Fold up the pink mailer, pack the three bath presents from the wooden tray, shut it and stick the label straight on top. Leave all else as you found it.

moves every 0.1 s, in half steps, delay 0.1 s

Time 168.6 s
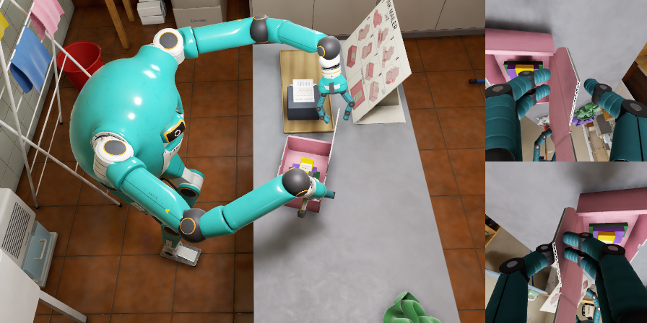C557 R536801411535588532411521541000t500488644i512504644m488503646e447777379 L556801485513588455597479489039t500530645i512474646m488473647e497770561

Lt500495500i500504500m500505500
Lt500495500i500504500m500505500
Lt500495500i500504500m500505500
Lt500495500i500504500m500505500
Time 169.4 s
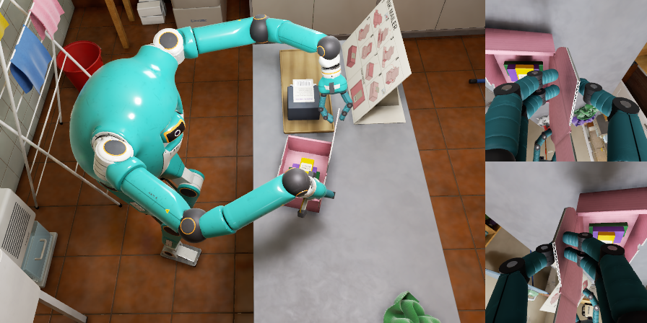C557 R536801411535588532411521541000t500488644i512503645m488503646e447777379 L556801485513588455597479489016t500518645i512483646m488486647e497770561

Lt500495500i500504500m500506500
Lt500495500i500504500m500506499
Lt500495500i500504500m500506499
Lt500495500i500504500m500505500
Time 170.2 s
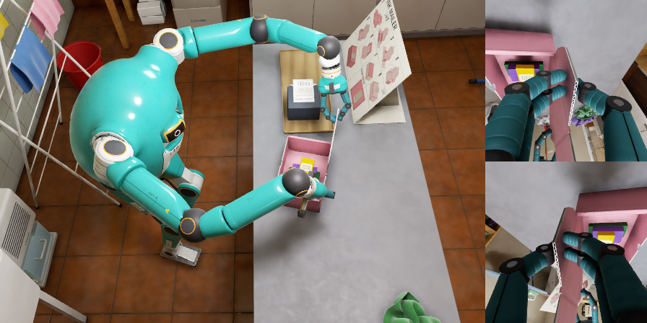C557 R536801411535588532411521541000t500488644i512503645m488503646e447777379 L556801485513588455597479489003t500513646i512493647m488492647e497770561

R498498500500506500500 L498500500498494500500t500489495i500506497m500509496
R491498504506524501500 L492502500495476503500t500481491i500512494m500516493
R484500506510542502500 L483502502494458507500t500478488i500515491m500518491e492498533
R479500509510550502500 L477500502494450507500i500514492
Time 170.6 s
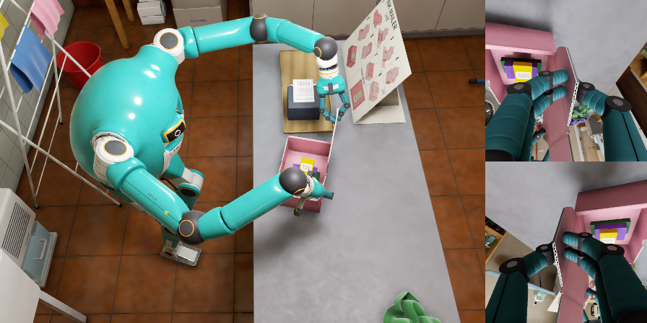C557 R534801411540587529419518556000t500488644i512503644m488503646e445779377 L555801485519587455598482505000t500510645i512495645m488494646e496770565

R476500513507552504500 L475500500494448507500m500518491
R480500516507552504500i500489494m500481489 L478502499495446505500i500513494
R482502516507552506500e495496495 L478502499498446508500i500512494
R483502518506552510500 L477502494501448513500
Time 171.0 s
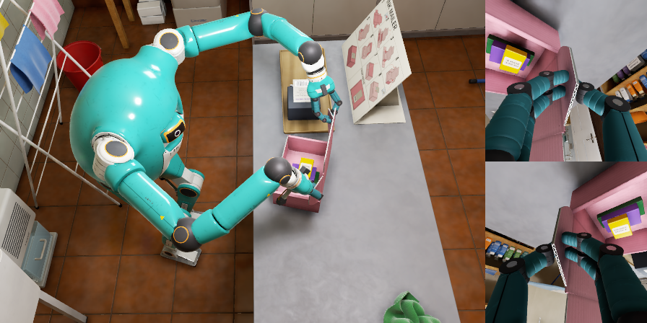C557 R530801414546587517445513583000t500488644i512502644m488504646e442780374 L550801484531587461590487542000t500510644i512496645m488494646e495769569

R485502519504552516500 L478502490502448515500
R489504520505550522500 L480502489506450518500
R491504520505550522500 L481504487505450520500
R491506520505552514500 L481506485503448513500
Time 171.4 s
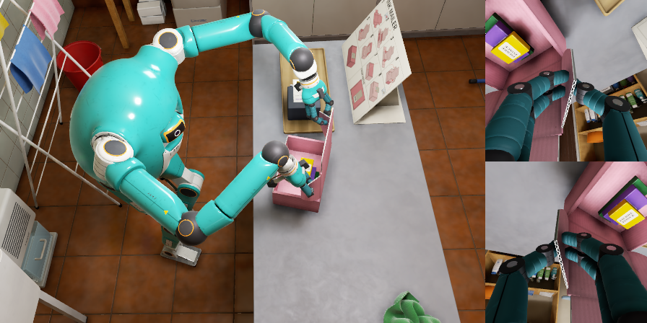C557 R527801418539592504478505597000t500488644i512502644m488504646e447777379 L545802482531592476570495572000t500510644i512496645m488494646e497767562

R488510522503552505500 L481508487500446506500
R486512521503552497500 L481510487496448499500
R486514521506552493500 L481512487491448496500
R485516521507550487500 L478516488488450491500e501504494
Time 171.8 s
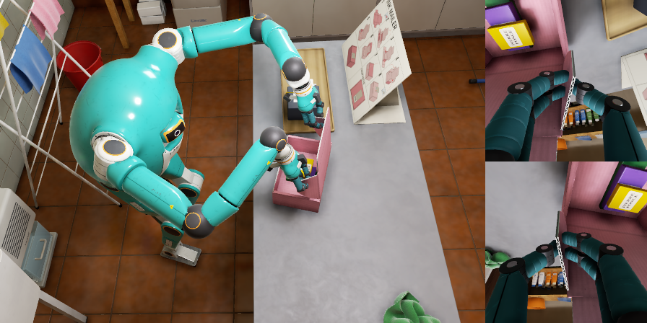C557 R525802423540591492516502599000t500488644i512502644m488504646e450778383 L541803480538591486538499592000t500510644i512496645m488494646e498767558

R483522520507546479500 L475520492485454484500
R475528517503534472500 L474528496483464475500m500519490
R472534514499524469500 L473534502482476471500
R470540511498514467500 L472538505485488469500
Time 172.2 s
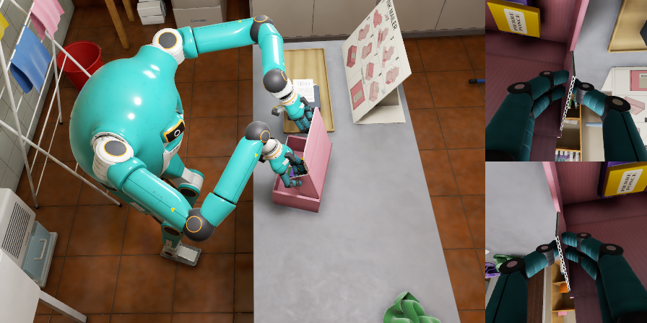C557 R521806426555581481540494591000t500488644i512502644m488504646e448785381 L535807479557581487513506599000t500509644i512496645m488494646e497770560

R471544509497508464500 L473544508485494468500
R474548504494502466500 L478546507488498466500
R477550502492500465500 L480548507490500465500
R481550501492498465500 L484548508490502465500
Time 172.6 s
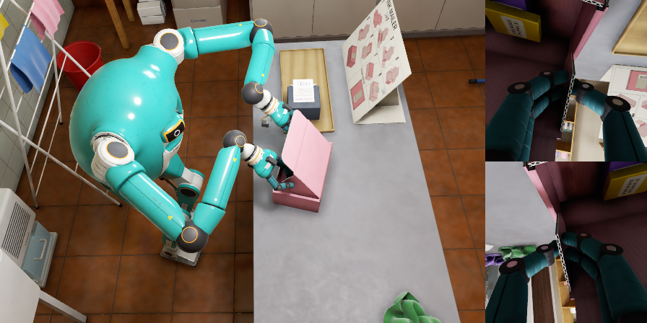C557 R515815429577559476539487591000t500488644i512502644m488504646e441795377 L529815480578559481515513598000t500509644i512496645m488494645e496779564

R485544501493498471500 L488544507491502471500
R490528500496498484500 L493528504496502484500
L500510502499500496500i500511495m500520491
hold
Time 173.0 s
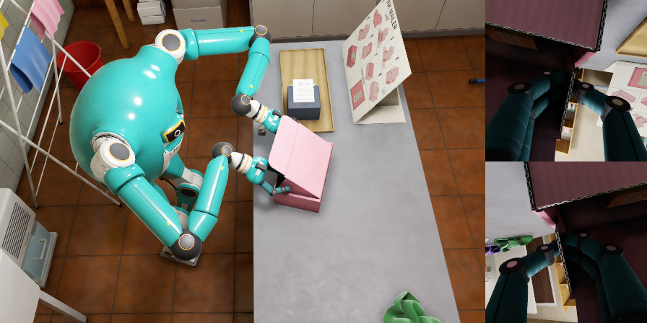C557 R513818429583549475536486592000t500488644i512502644m488504646e437800375 L528819481584549478517514597000t500509644i512496645m488493646e495786566

Rt500518491i500491495m500480489
Rt500512495i500494497m500486494 Lt500487494i500507497m500513495
R500506498t500503499i500498499m500497499 Lt500497499i500502499m500503499
Rt500499500i500501500m500501500 Lt500501500i500499500m500499500
Rt500498500i500503500m500502500 L502504500t500502500i500497500m500498500
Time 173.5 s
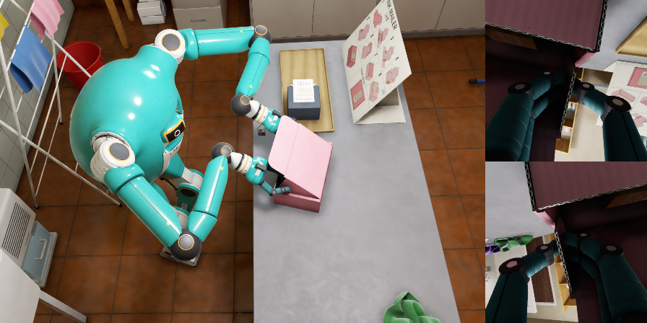C557 R513819429583550475536486592000t500487645i512502644m488505646e437800375 L527819481584550478517514598000t500511645i512496645m488492646e495786566

Rt500497499i500504500m500503499 Lt500503500i500496500m500497500
Rt500495500i500508501m500507500 Lt500505499i500492500m500494499
Rt500485500i500519502m500519500 Lt500515500i500483501m500485500
Rt500478501i500525502m500525501 Lt500524500i500479502m500478501
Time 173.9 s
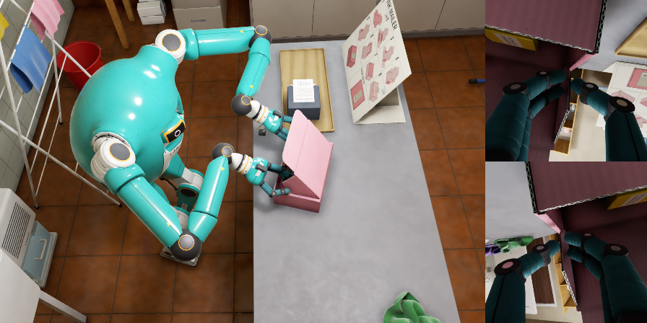C557 R513819429583550475536486592023t500476645i512515646m488518646e437801375 L528820481584550478517514598022t500522645i512484646m488482646e495786566

Rt500473501i500529502m500527501 Lt500527500i500476501m500475501
Rt500482500i500523500m500521500 Lt500527500i500472501m500472500
Rt500493500i500515500 Lt500517500i500476500m500479500
Rt500499500
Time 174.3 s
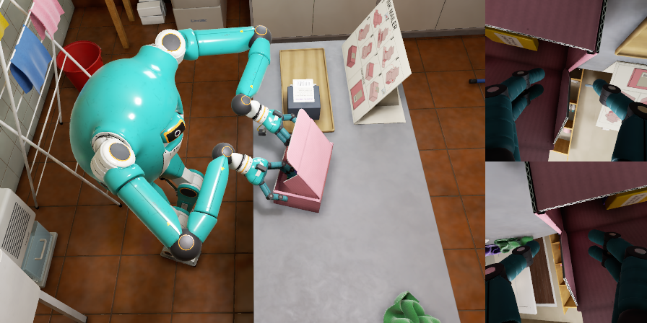C557 R513819429583550475536486592068t500455645i512540647m488541647e437801375 L528820481584550478517514598077t500550645i512457647m488455647e495786566

Lm500494500
hold
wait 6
L493500502501500502500
L473496508503500511500
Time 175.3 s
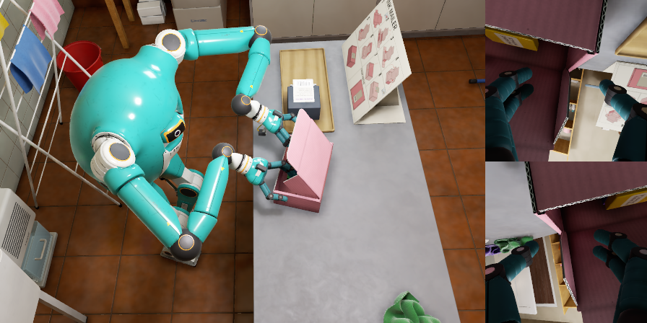C557 R513819429583550475536486592070t500456646i512543647m488543646e437801375 L528820481584550478517514598085t500552645i512450647m488449647e495786566

R494500500500500502500 L457488514501498519500
R478496505502500509500 L458476520485490525500
R463492509504500516500 L467464525468478529500e493484529
R456488512506500518500 L484452531451466531500
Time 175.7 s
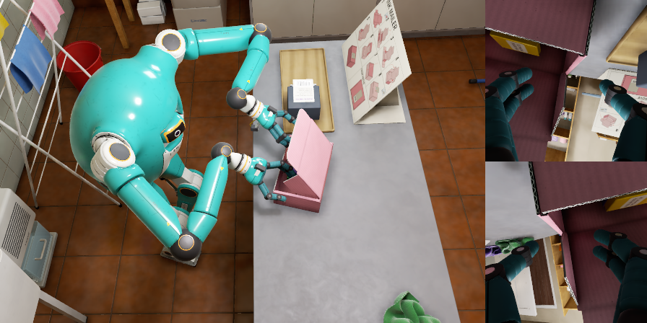C557 R510819429581554476537486592070t500456646i512543647m488543646e437800375 L519816484576561478509523597085t500552645i512450647m488449647e494783570

R458476510510502517500 L500444535438458534500
R467454508515506514500 L514446534433456537500
R473432508520508509500e520462501 L523448532435454537500
R479424509525510508500e521440497 L531454532438452540500e476494546
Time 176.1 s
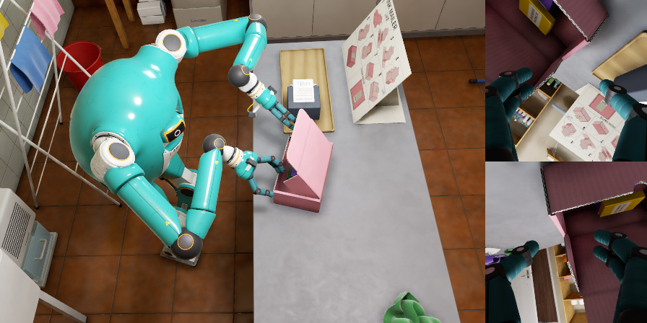C557 R502811432574565479541482589070t500456646i512543647m488543646e440795376 L520805491567569471471560575085t500552645i512450647m488449647e489782582

R483422510528514511500e521424497 L540460530439452545500
R488422516532516514500e520418501 L549464527443454548500
R495424521535518515500e519418505 L554474522446452551500
R505426530539522518500e522420512 L562480515450452553500
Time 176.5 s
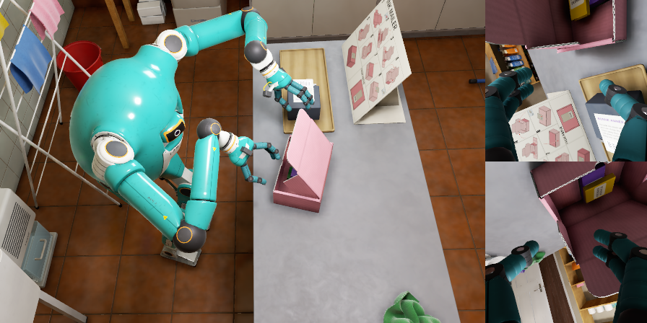C557 R498795435567573488552466579070t500456646i512543647m488543646e444778376 L529797497553575461429565528085t500552645i512450647m488449647e485782588

R514430536542526521500e522420518 L568486509453454558500
R524440543543528525500e521422524 L570496499456454561500
R535450548545532528500e519426530 L571504487460456562500
R544460554546536530500e525448541 L571514470465458566500
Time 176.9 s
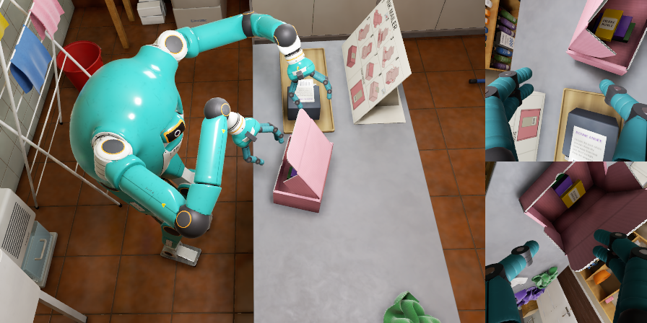C557 R502781444553585501571454553070t500456646i512543647m488543646e449761381 L543795498534579449406528481085t500552645i512450647m488449647e489786580

R550474556546538532500e534478554 L567526455470460571500
R552488556543540535500 L554536433476466570500
R551496554540542537500 L539546417481472567500
R543498550536542538500 L520546410488480557500
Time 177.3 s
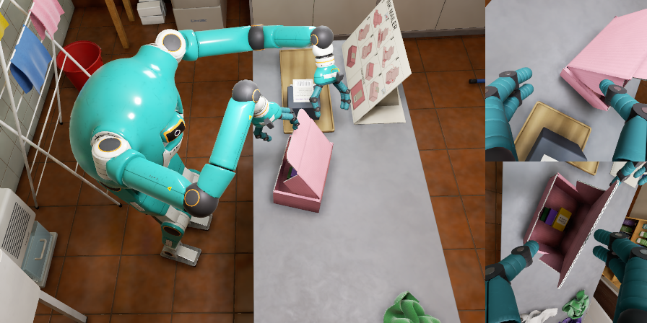C557 R512776456534592518592464514070t500456646i512543647m488543646e457759394 L555801486506578438415472456085t500552645i512450647m488449647e496785558

R536502546532542539500 L503544406492486549500
R525504539529542542500 L490542407494492542500
R515504531523538539500 L485538418496496532500
R506502516513522522500 L491524452500498518500
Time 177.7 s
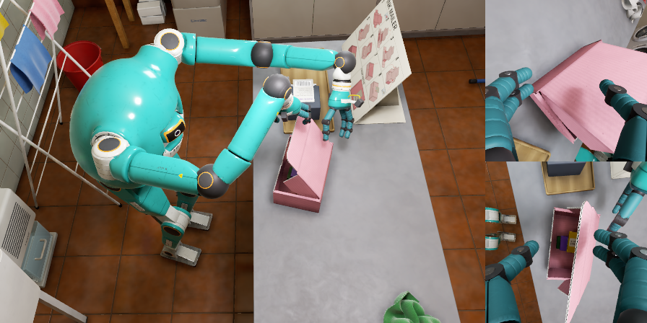C557 R518777466513594533597494478070t500456646i512543647m488543646e462759406 L554810466484573433435441452085t500552645i512450647m488449647e497782535

L497506487501498504500
L500500502
hold
hold
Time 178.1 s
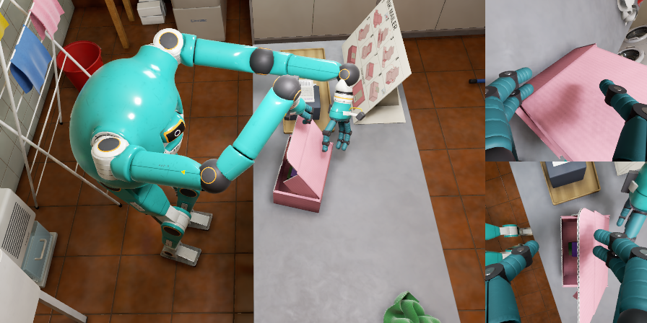C557 R519777467510593535596500473070t500456646i512543647m488543646e462759406 L553812462481572433438438451085t500552645i512450647m488449647e497781533

hold
R500502498
hold
hold
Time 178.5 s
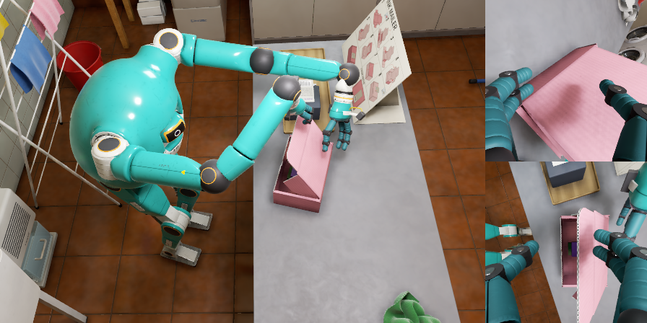C557 R519777467510593535596500473070t500456646i512543647m488543646e462760406 L553812462481572433438438451085t500552645i512450647m488449647e497781533

R485510509500502500500 L495514495498512493500
R469524519500504500500 L488526491494524484500
R452538521500504500500 L482526491492530475500
R439548520 L481520495491532471500
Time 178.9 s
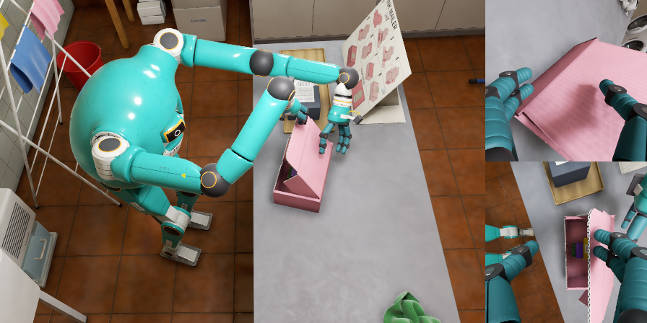C557 R511783470512593535596499470070t500456646i512543647m488544646e461764403 L550816461480572433423446466085t500552645i512450647m488449647e497785533

R436558519 L480522497491534469500
R438564518 L481526495491532471500
R447568516501500502500e488544474 L484528496493522480500
R453572513 L488534499497512489500
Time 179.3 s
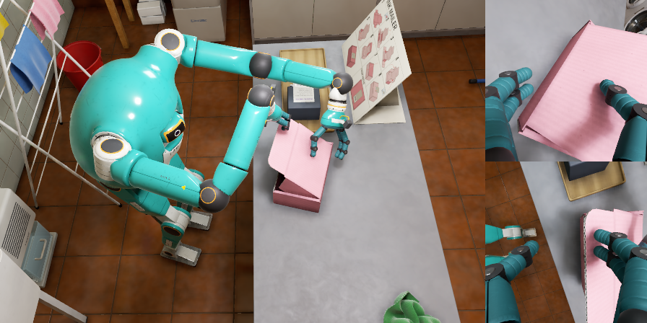C557 R499797474511593535595499470070t500456646i512543647m488543646e459774397 L547821460479571433410460485087t500554645i512450647m488449647e496791537

R460576511 L491534502
R467580510 L495532503t500497501
R475584508 L495532503502498500500
R482582506 L496528501t500495501
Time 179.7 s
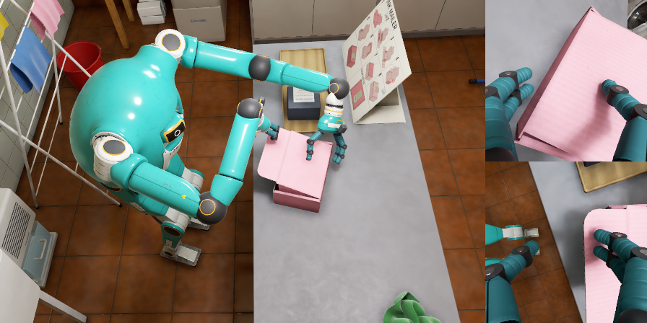C557 R493812476511593535595500470070t500456646i512543647m488544646e456785394 L545827461479572433409460486088t500554645i512450647m488449647e495796539

R489568503500500498500 L498518501
R496552501500502494500 L500506500
R502546500499504489500 Lt500497500
R508546500497506487500m500499501 Lt500500499
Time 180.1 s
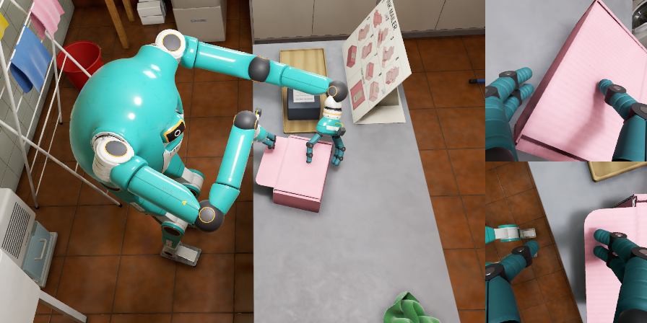C557 R492825477516593534595495469070t500456646i512543647m488543646e453792392 L545829461480572433409461485084t500550646i512450647m488449647e494797539

R513546499496508484500 Lt500501500
R517544498496508484500 Lt500502500
R517538498497506487500
R515528499498504491500m500502501
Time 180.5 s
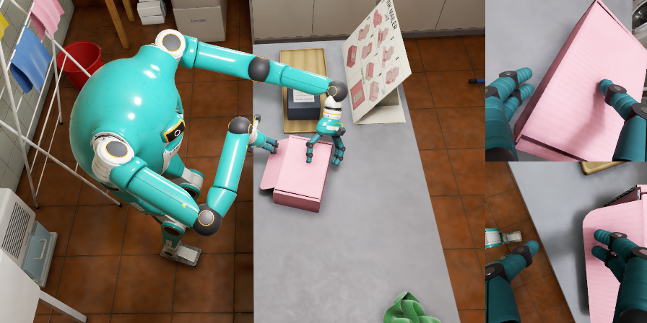C557 R495833476529591530592483465068t500456646i512543647m488540646e451797392 L545829461480572433409461485085t500552646i512450647m488449647e494797539

R509516498499502496500
R502508499m500505501
R481496503501500502500
R461488509501498504500m500505500e500492498
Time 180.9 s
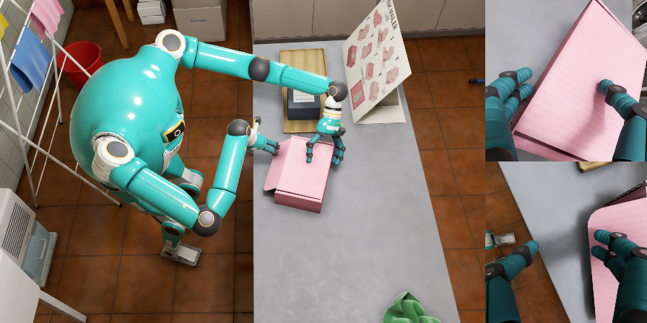C557 R494834477531591529591481464069t500456646i512543647m488542647e451798392 L545829461480572433409461485085t500552646i512450647m488449647e494797539

R450482512500498506500e504490499 L500496500501498502500
R447480514502498509500 L500494500
R452472511501496511500 L501488502501496504500
R461464507501496511500m500499500 L501482502500494506500
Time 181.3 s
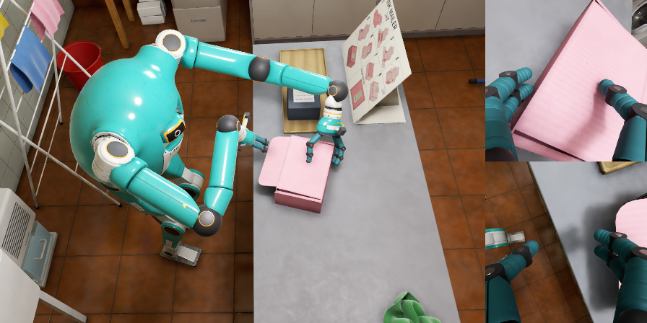C557 R483830479525592531593486466071t500456646i512543647m488545647e452796392 L545827461480572434410459483086t500552646i512450647m488448647e495796539

R478476505m500498500 L500488502
R491492502501498504500 Lm500501500
L500500500
Lm500502500
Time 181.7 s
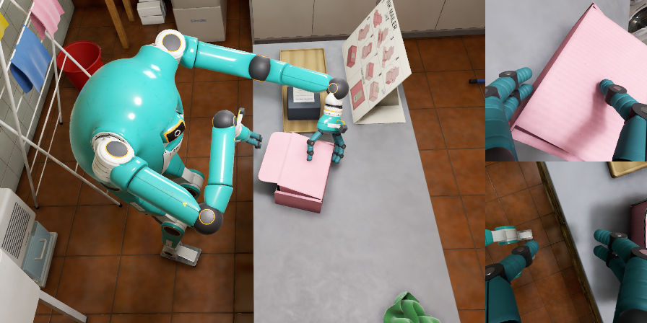C557 R480826480521592532594490467070t500456646i512543647m488544647e453795392 L545826461479572433412457481086t500552646i512450647m488448647e495796539

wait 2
R500500502
Lm500503499
R500500502
hold
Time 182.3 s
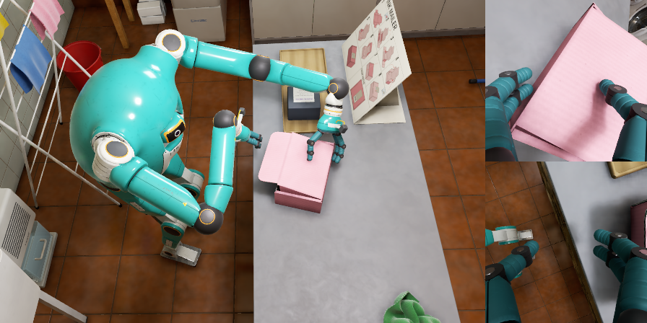C557 R480826480521592532594490467070t500456646i512543647m488544647e453795392 L545826461479572433411457481085t500552646i512450647m488450646e495795539

hold
R516502494 L504500499502492507500
R530506487500498500500 L509498498505484512500m500501501
R532508487 L507498498504488509500
R527508492 L502498499
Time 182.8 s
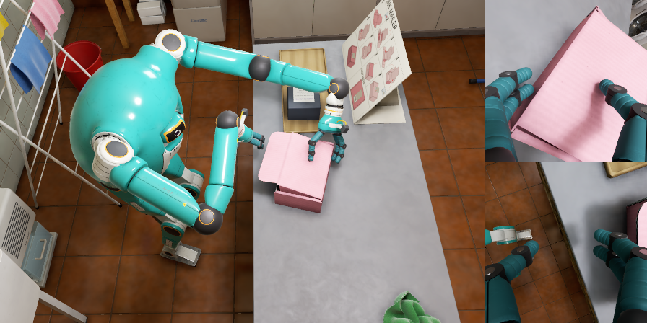C557 R484827479521592532594490468070t500456646i512543647m488544647e452795392 L546826461480572434415453475085t500552646i512450647m488450646e495794538

R524508494 L500498500m500499500
R524510494 L502496500500498500500
R525510492 L501496502501498502500
R526510494i500502500 L500494502501498504500m500505501
